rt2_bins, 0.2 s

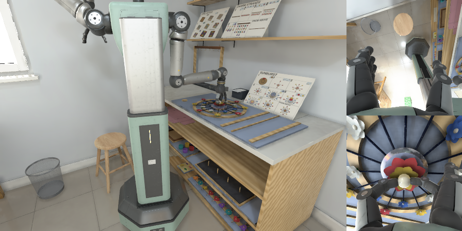R 131 -562 855, 0 1 -100, 73 -68 -1, 20, tips 0 -20 128, 23 90 139, 0 18 129, -23 89 139. L 411 331 1315, 0 0 -100, 0 -100 0, 126, tips 0 76 145, 23 -74 147, 0 -74 147, -23 -74 147. Base. Camera -1118 34 1308, 91 -17 -38, -19 -98 -2

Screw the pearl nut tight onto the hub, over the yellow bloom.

0 128 128 128 127 128 87 245 128 128 128 128 125 130 128 128 128 128 124 130 128 128 128 128 128 128 0 128 128 128 128 128 128 128 128 128 128 128 128 128 128 128
